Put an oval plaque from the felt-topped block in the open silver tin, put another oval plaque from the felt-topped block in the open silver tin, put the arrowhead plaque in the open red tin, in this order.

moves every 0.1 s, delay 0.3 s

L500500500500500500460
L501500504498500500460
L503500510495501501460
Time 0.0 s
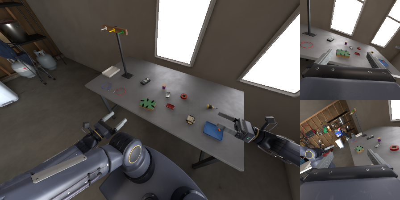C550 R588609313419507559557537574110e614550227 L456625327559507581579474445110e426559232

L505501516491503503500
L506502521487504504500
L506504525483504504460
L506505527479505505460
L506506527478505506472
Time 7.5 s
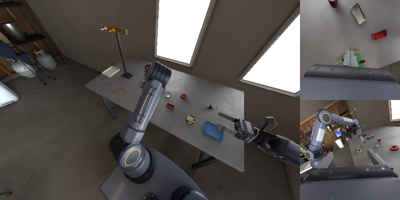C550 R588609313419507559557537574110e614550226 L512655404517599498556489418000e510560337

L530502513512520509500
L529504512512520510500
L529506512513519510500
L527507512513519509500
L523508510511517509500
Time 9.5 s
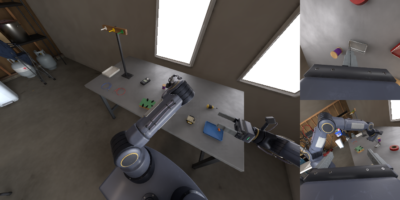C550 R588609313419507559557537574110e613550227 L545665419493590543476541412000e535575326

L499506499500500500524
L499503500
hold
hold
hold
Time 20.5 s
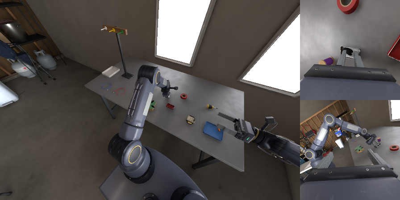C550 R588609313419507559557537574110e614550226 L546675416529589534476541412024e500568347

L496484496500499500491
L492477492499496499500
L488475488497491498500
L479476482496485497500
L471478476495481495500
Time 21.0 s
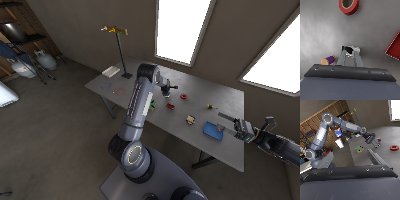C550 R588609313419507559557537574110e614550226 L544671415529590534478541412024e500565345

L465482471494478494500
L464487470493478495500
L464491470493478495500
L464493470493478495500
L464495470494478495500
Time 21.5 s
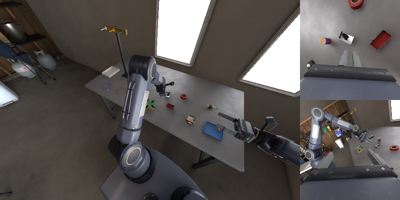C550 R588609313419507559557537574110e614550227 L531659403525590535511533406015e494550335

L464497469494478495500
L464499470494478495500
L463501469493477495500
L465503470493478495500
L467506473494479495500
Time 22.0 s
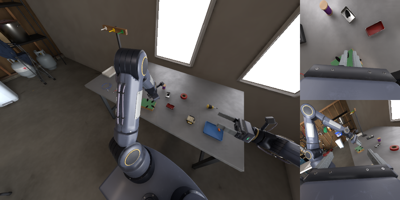C550 R588609313419507559557537574110e614550227 L513657388520592534547521414015e486540324

L470508476494481495500
L475510480495483496500
L482510486496487497500
L489510491497491498500
L494508495498494499500
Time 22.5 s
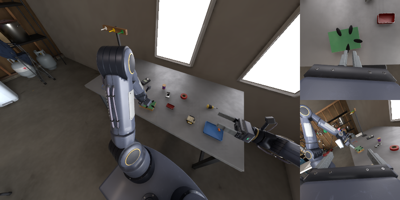C550 R588609313419507559557537574110e614550227 L494660372517594530581504442015e477535318

L498506498
L499504499
hold
hold
hold
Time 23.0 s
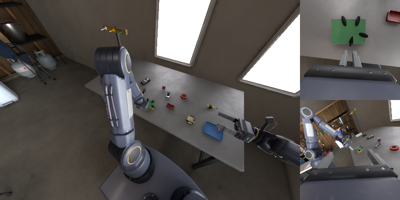C550 R588609313419507559557537574110e614550227 L489664369515595528588500453015e473537321

L503509506
L507518512
L505518510
L502512503
L500508500
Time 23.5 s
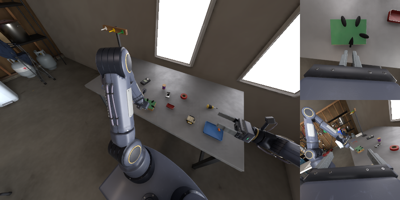C550 R588609313419507559557537574110e614550227 L490667371515595528588500452015e473538324

L500505501
L500503501
hold
hold
L500499499
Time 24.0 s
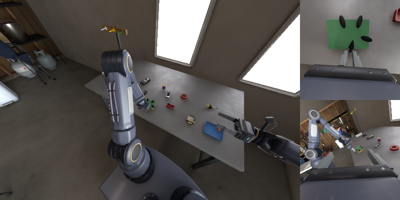C550 R588609313419507559557537574110e614550227 L492673373515595528588500452015e472544331

L500499499500500500485
hold
hold
hold
hold
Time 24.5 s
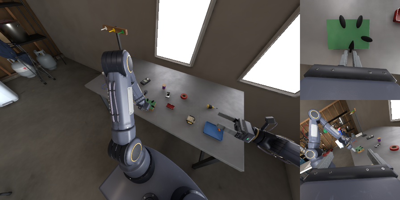C550 R588609313419507559557537574110e614550227 L492673373515595528588500452015e472544331

hold
hold
hold
L500494499
L500488499500501500500
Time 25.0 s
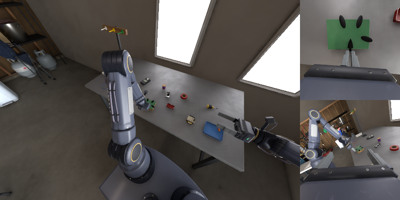C550 R588609313419507559557537574110e614550227 L492673373515595528588500452006e472544331

L504484500500505500500
L509483501500511501500
L516485502500517502500e507494491
L523487504500522502500e505497495
L526490505499524502500e508501500
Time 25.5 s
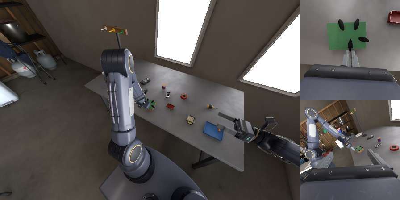C550 R588609313419507559557537574110e614550227 L493668373517595527585500448006e474541328

L528493505499525502500e509503504
L529495504500525501500e509505506
L529496504500525501500e510506508
L531497505500525502500e511508510
L530498505499524502500e512509511
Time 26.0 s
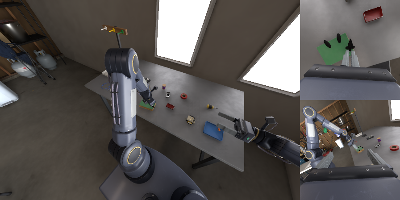C550 R588609313419507559557537574110e614550227 L506663376522596518556502417006e478540326

L530500505499525501500
L530501505500525501500
L529502505500525502500
L528503505500524502500
L528506505500524502500
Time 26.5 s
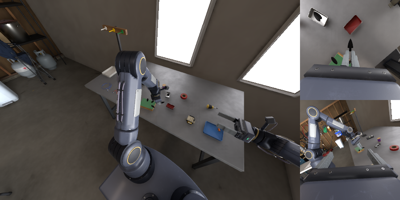C550 R588609313419507559557537574110e614550227 L523662379525597505511502401006e485544331

L527507504500524502500
L524509503499522501500
L519510503499518501500
L512510503500514501500
L507509501501510500500
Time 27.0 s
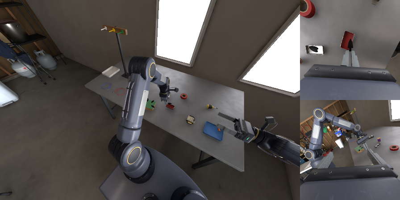C550 R588609313419507559557537574110e614550227 L537665382521598495469502405006e494553338

L504507500500505500500
L502505500500502500500
L500503500
hold
hold
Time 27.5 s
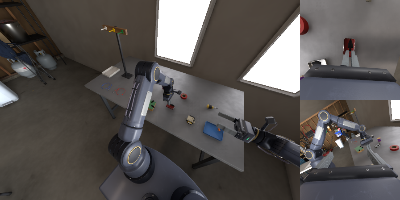C550 R588609313419507559557537574110e614550226 L544671383517598489447500415006e499560342

hold
L499504501
L498509503500499501500
L498511503
L498510501500500500500
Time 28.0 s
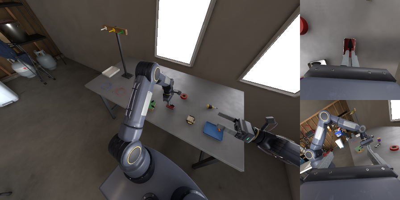C550 R588609313419507559557537574110e614550226 L544671383518598490447501415006e499561343

L499508499
L499507499
L499505500
L499503500500500500510
L500500499500500500506
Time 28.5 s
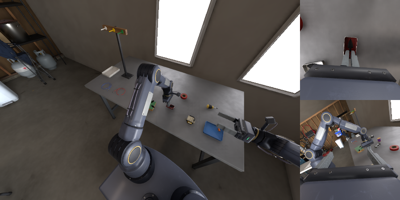C550 R588609313419507559557537574110e614550226 L543677384517598489448500415006e500564345

L500500499
hold
hold
hold
hold
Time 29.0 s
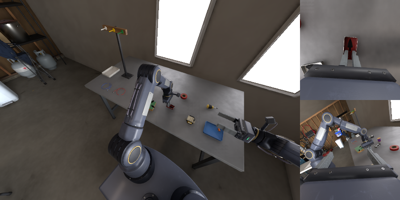C550 R588609313419507559557537574110e614550227 L543678384517598489448500415012e500566345

hold
L499492499
L499483499500500500540
L497473496500500500540
L494465491500500500540
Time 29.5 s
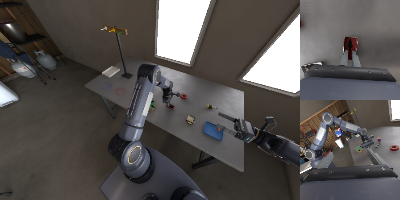C550 R588609313419507559557537574110e614550226 L543678384517598489448500415012e500566345

L489456482500500500540
L484451474500500500537
L483457473
L485468476
L489481484
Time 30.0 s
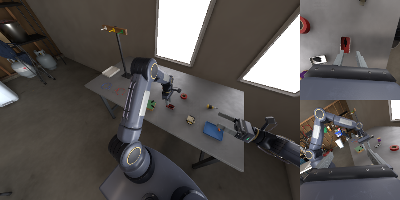C550 R588609313419507559557537574110e614550226 L540660379517598490448500415045e495554338

L494488490
L497494495
hold
L499499499
hold
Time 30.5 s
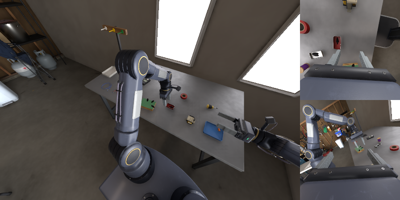C550 R588609313419507559557537574110e614550227 L534647370517598490448500415060e486542327

hold
hold
hold
hold
hold
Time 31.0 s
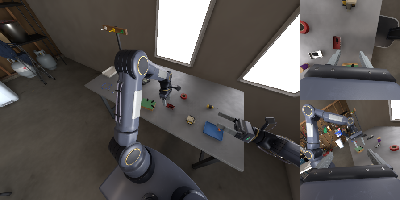C550 R588609313419507559557537574110e614550227 L534647369517598490448500415060e486541326

hold
hold
hold
hold
hold
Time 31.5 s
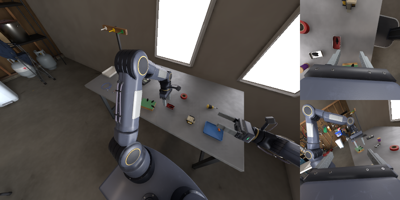C550 R588609313419507559557537574110e614550227 L534647369517598489448500415060e486541326

hold
hold
hold
hold
hold
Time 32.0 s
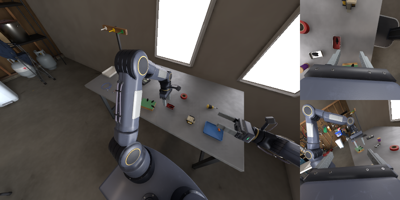C550 R588609313419507559557537574110e614550227 L534647369517598489448500415060e486541326

done
